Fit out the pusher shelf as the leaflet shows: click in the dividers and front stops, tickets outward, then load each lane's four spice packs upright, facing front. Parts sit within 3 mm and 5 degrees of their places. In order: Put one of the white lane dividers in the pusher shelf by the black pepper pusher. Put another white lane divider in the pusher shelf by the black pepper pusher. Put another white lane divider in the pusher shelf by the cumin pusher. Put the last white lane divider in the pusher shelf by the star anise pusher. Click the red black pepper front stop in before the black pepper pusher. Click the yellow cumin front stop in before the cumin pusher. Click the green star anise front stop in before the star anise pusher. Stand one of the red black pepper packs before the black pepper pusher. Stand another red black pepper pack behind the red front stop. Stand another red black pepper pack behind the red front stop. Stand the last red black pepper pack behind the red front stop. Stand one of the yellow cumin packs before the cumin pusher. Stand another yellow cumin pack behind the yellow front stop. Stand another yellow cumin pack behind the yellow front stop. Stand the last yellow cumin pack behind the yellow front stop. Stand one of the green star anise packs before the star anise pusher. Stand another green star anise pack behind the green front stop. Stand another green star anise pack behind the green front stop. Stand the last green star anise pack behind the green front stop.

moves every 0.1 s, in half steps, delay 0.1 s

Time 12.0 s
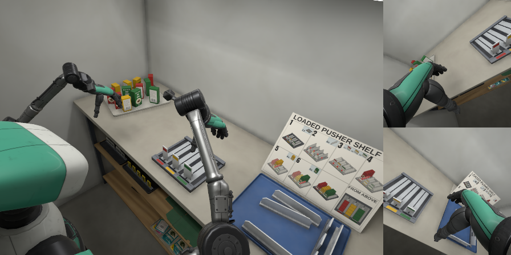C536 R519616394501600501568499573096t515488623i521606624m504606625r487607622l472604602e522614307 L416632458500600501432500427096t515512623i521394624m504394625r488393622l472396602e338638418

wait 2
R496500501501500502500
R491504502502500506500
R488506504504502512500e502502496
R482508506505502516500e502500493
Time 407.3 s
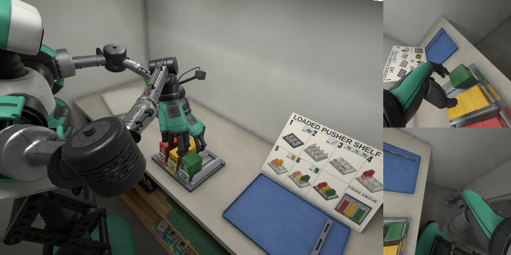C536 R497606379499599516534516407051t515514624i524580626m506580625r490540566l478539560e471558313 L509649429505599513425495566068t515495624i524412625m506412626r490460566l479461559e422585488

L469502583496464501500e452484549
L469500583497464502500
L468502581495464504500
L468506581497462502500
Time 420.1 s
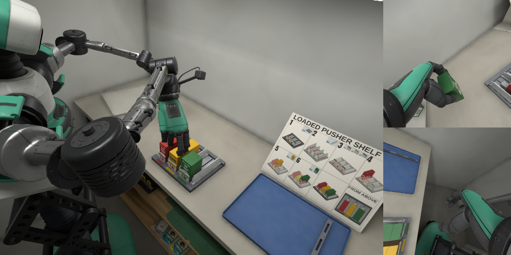C536 R497606379499599516534516407051t515514624i524580626m506580625r490540566l478539560e471558313 L482634504514598489416506445050t515485624i523420625m506420625r490458556l478458551e372580515

L527496402497536500500
L524496402500536500500
L521498402500538500500
L521498402500538500500
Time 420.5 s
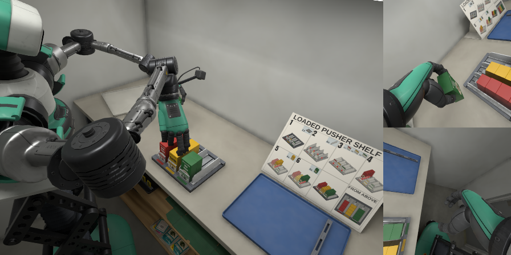C536 R497606379499599516534516407051t515514624i524580626m506580625r490540566l478539560e471559313 L489633482510599486405505471050t515485624i524420625m507420625r490457556l478458551e381579514

L520496403499538498500e551492482
L517498402497538500500
L517498402497536500500
L515500404500536500500
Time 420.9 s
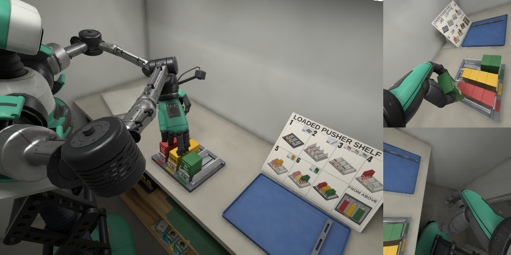C536 R497606379499599516534516407051t515514624i524580626m506580625r490540566l478539560e471558313 L493633461505598483400505499050t515485624i524420625m507420625r490457556l478458551e392578510

L514496405500538500500
L512496406499538498500e553498468
L509498406499536498500
L509498406500536500500
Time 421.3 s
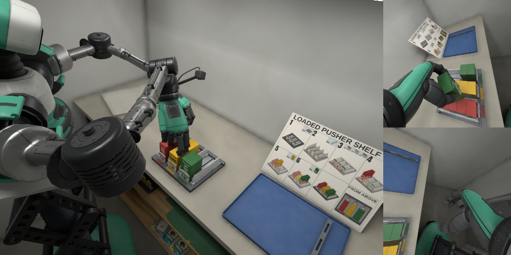C536 R497606379499599516534516407051t515514624i524580626m506580625r490540566l478539560e471558313 L496633440500599483404504527050t515485624i524420625m507420625r490457556l478458551e404578504

L508498407500538500500
L507498410499536498500
L505500414499534498500
L504510425500530500500e541514454
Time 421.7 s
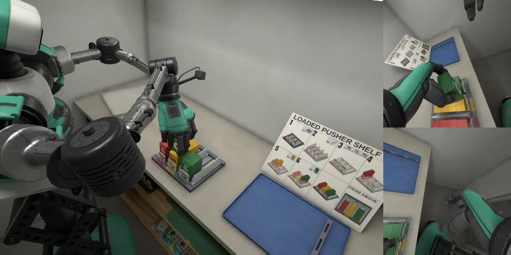C536 R497606379499599516534516407051t515514624i524580626m506580625r490540566l478539560e471558313 L498633420495599484415504553050t515485624i524420625m507420625r490457556l478458551e416581495

L502522439500526500500e533516460
L500542457499518498500e521526472
L499556476499510498500
L500554487500506500500
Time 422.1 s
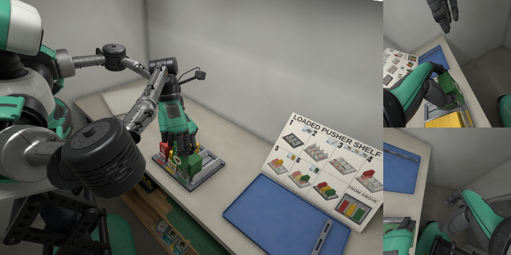C536 R497606379499599516534516407051t515514624i524580626m506580625r490540566l478539560e471558313 L499638406492599486427504569050t515485624i524420625m507420625r490457556l478458551e423585486

L498544491
L499528496
L499516496499500498500
L499508498
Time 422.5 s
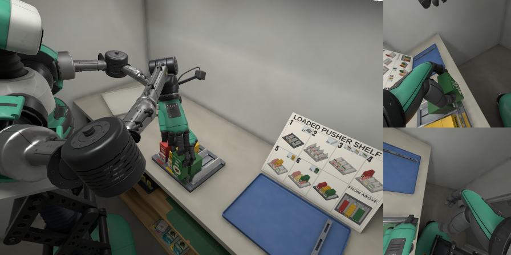C536 R497606379499599516534516407051t515514624i524580626m506580625r490540566l478539560e471558313 L499648404491599486429504571050t515485624i524420625m507420625r490457556l478458551e425591484

L500504500
hold
hold
hold
L508502514504500505500
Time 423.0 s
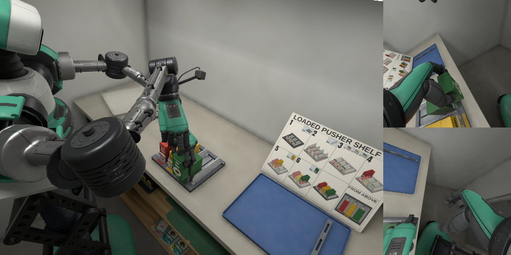C536 R497606379499599516534516407051t515514624i524580626m506580625r490540566l478539560e471558313 L499649403492599485429504571050t515485624i524420625m507420625r490457556l478458551e424592483

L516504528509500508500t505458486m499522494
L523504530510500503500
L526504528509500496500
L527504530508500494500
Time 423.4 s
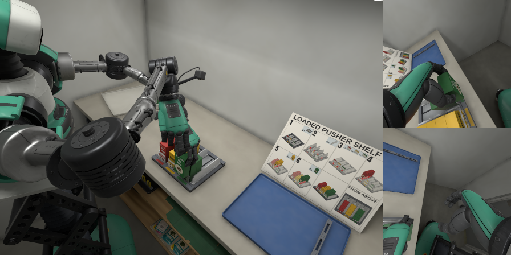C536 R497606379499599516534516407051t515514624i524580626m506580625r490540566l478539560e471558313 L502650408488599490429499571050t515485624i524420625m506420625r490457556l478458551e426591482

L528504531508500491500e505494496
L529506528508500491500e504492495
L528506527507500492500
L519512518505500494500
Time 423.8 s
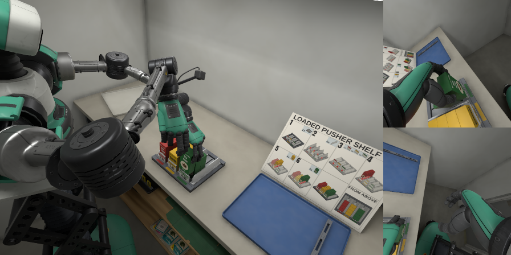C536 R496606379499599516534516407051t515514624i524580626m506580625r490540566l478539560e471558313 L507651414493600496430498571050t516485624i524420625m507421626r490457556l478458551e426591481

L506524508
L498532501
L497536500
L498536501
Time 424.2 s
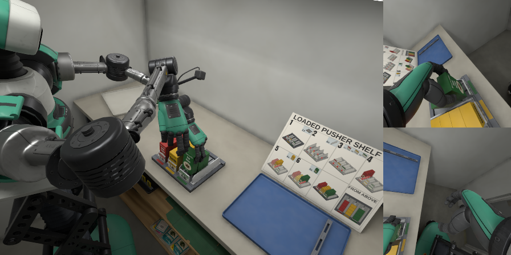C536 R496606379499599516534516407051t515514624i524580626m506580625r490540566l478539560e471558313 L510655416496600498430499571050t517485624i524420625m507421626r490457556l478458551e426593480

L498534501500500500500
L499526498498500501500t502457486
L498522497498498504500
L498516497496498505500
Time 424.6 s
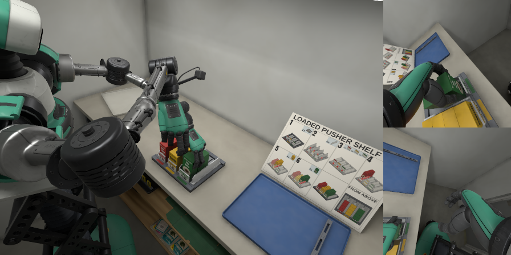C536 R497606379499599516534516407051t515514624i524580626m506580625r490540566l478539560e471558313 L509663416495600497430499571050t517485624i524420625m506421626r490457556l478458551e426597479

L496512498495500504500
L495506496495500504500
L494506495496500505500
hold
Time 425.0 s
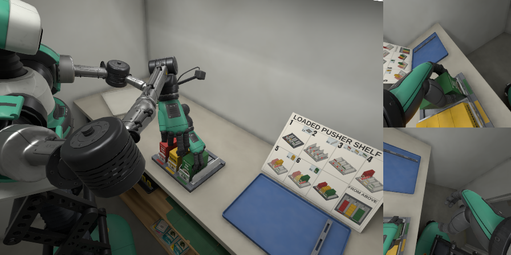C536 R496606379499599516534516407051t515514624i524580626m506580625r490540566l478539560e471558313 L508665415492599493430499571050t516485624i524421625m506421626r490457556l478458551e426599478

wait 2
L498504501t501477496i500511499m499511498
L498502501t500499500i500501500m500501500
Lt500501500i500499500m500499500
L499500498t500501500i500498500m500498500
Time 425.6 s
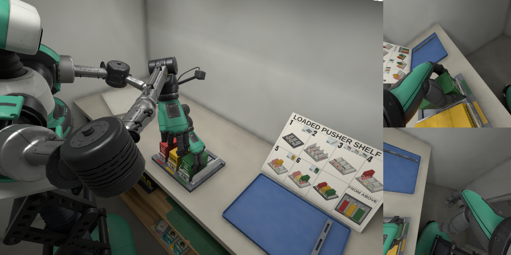C536 R496606379499599516534516407051t515514624i524580626m506580625r490540566l478539560e471558313 L508665415491599493430499571052t516487625i524420625m506420626r490457556l478458551e426599478

L499492498t500500499i500498500m500498500
L500484500t500501500i500498500m500498500e504484502
L502470499t500506499i500493500m500494499r500501502l501502502
L499462498t499505500i500494500m500495499r500502506l500501503
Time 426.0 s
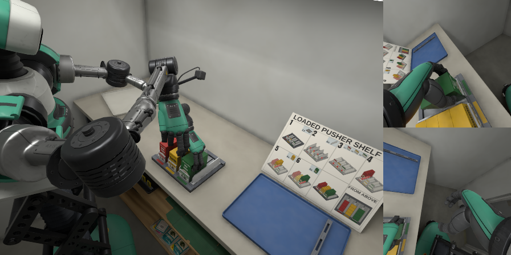C536 R497606379499599516534516407051t515514624i524580626m506580625r490540566l478539560e471558313 L508663415491599493430499571057t516489624i524417625m506417626r490457556l478458551e426598478

L500458500t499502500i500497500m500498499r500501505l501502506
L500460500t500498500i500502500m500502500r500501503l500501503
L500466500t500497500i500504500m500503500r500500502l501502503
L500474500r500500502l500501503
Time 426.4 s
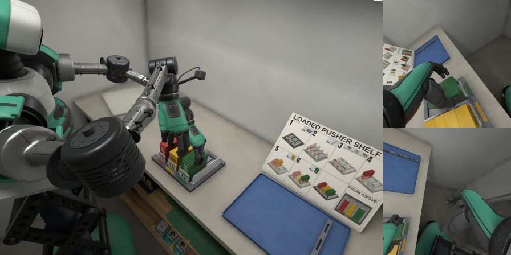C536 R497606379499599516534516407051t515514624i524580626m506580625r490540566l478539560e471558313 L508655415491599493430498571065t515493624i524413625m506414625r490459561l479460556e426594480

L500486500r500500502
Lr500500502
Lr500500502l500500501
hold
L498498504t500503500i500497500m500497500r500500502
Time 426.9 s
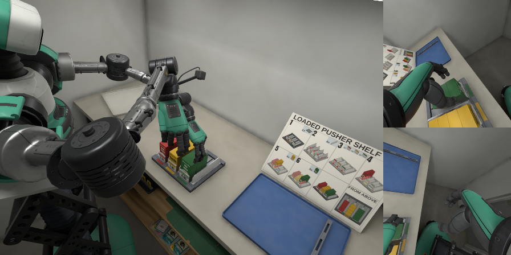C536 R497606379499599516534516407051t515514624i524580626m506580625r490540566l478539560e471558313 L508651415490599493430498571060t515491624i524416625m506416625r490459564l478461559e426592480

L493490518500498500500t500505500i500495500m500495500r500501501
L486484535500496497500
L475486561501494494500e463484555
L468494584501492494500e452484566
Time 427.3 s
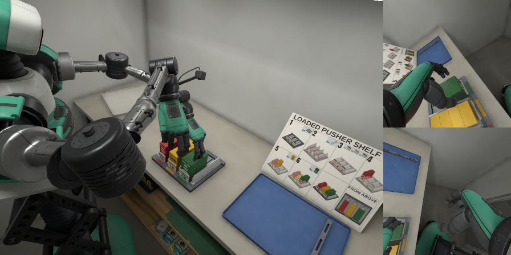C536 R497606379499599516534516407051t515514624i524580626m506580625r490540566l478539560e471558313 L507649418492599493429499570068t515495624i524411625m506412625r490460566l478461559e424591484

L465498596501490494500
L461500599502490496500
L463500600501492494500
L463502600501492494500
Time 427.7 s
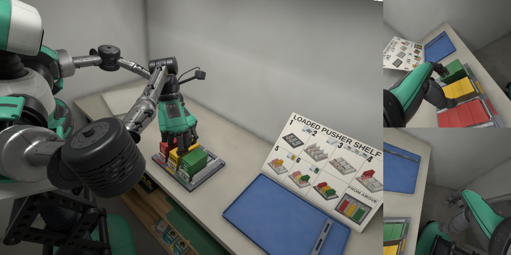C536 R497606379499599516534516407051t515514624i524580626m506580625r490540566l478539560e471559313 L499649438497600494424502565070t515496624i524411625m506411625r490460566l478461559e411589499

L461502602504490495500e429492545
L463500600504490495500
L463498600504492495500
L461500599502492496500
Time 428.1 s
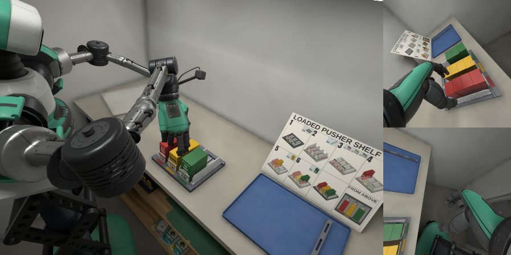C536 R497606379499599517534516407051t515514624i524580626m506580625r490540566l478539560e471558313 L491649460503600495420505559070t515496624i524411625m506411625r490460566l478461559e395589509

L463500600502490493500
L463502600502490493500e432494519
L463500600504490495500
L463500600504490495500
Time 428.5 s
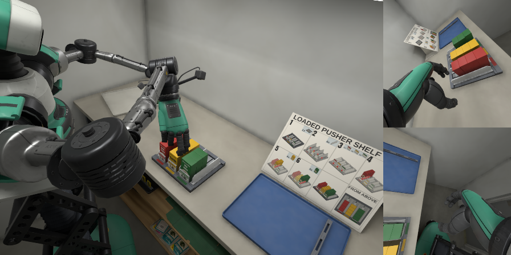C536 R497606379499599516534516407051t515514624i524580626m506580625r490540566l478539560e471558313 L483649482508600497416508554070t515496624i524411625m506411625r490460566l478461559e379589514

L463502600504490495500
L463500600504490495500
L463500600504492495500
L463502600504492495500
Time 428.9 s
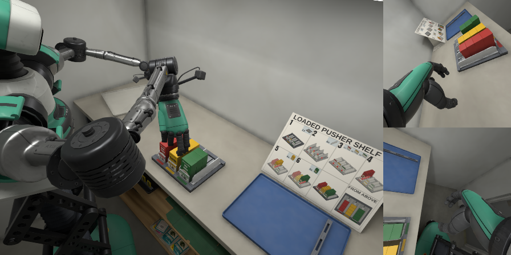C536 R497606379499599516534516407051t515514624i524580626m506580625r490540566l478539560e471558313 L475649504512599500413510547070t515496624i524411625m506411625r490460566l478461559e367589516

L463502600504490495500
L463500600504490495500
L463500600504490495500e480490500
L463502600504490495500e484492499
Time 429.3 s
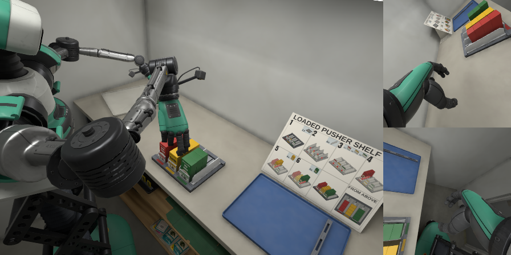C536 R497606379499599516534516407051t515514624i524580626m506580625r490540566l478539560e471558313 L466649526516599504410513542070t515496624i524411625m506411625r490460566l478461559e359589516

L464500602505490494500
L463502600506490495500
L463500600506490495500
L463500598504490495500
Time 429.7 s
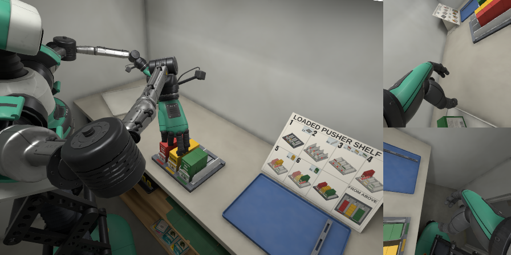C536 R497606379499599516534516407051t515514624i524580626m506580625r490540566l478539560e471558313 L458649548520598508408516536070t515496624i524411625m506411625r490460566l478461559e357588515

L467502587504492495500
L473504575505492496500
L480504557503494498500
L484506539502496499500
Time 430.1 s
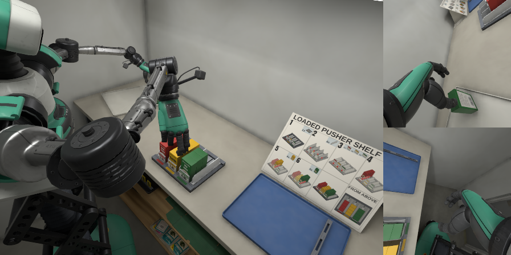C536 R497606379499599516534516407051t515514624i524580626m506580625r490540566l478539560e471558313 L451650567523596512407519530070t515496624i524411625m506411625r490460566l478461559e360590515

L491506524
L496504511502498499500
L498502507
hold
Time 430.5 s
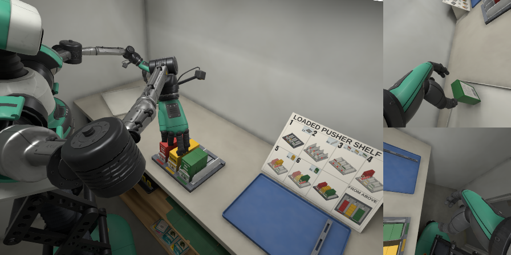C536 R497606379499599516534516407051t515514624i524580626m506580625r490540566l478539560e471558313 L449651573524596513406520529070t515496624i524411625m506411625r490460566l478461559e362592515

hold
L500500500
hold
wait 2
L501510494501500502500
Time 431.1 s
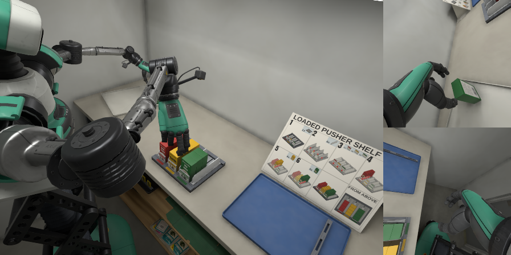C536 R497606379499599516534516407051t515514624i524580626m506580625r490540566l478539560e471558313 L448651574524596514406520528070t515496624i524411625m506411625r490460566l478461559e363592515

L501520492
L499532496
L500538500
L500538500
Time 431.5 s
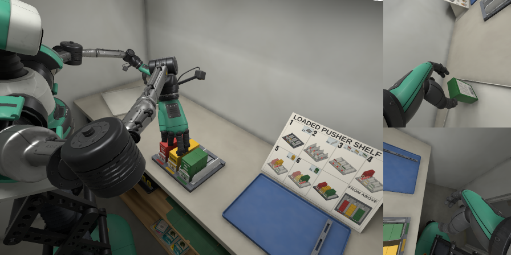C536 R497606379499599516534516407051t515514624i524580626m506580625r490540566l478539560e471558313 L448657573523596514406519528070t515496624i524411625m506411625r490460566l478461559e363593515

L500534500
L500526500
L500520497
L499512498
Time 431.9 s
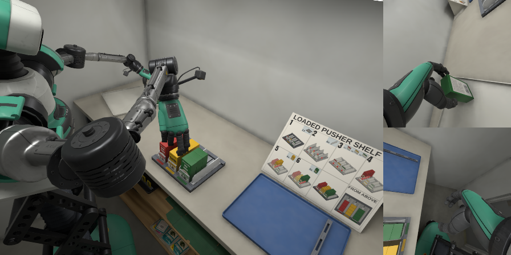C536 R497606379499599516534516407051t515514624i524580626m506580625r490540566l478539560e471558313 L449663573524596514406519528070t515496624i524411625m506411625r490460566l478461559e366597515

L500506500
L500502500
hold
L500500500
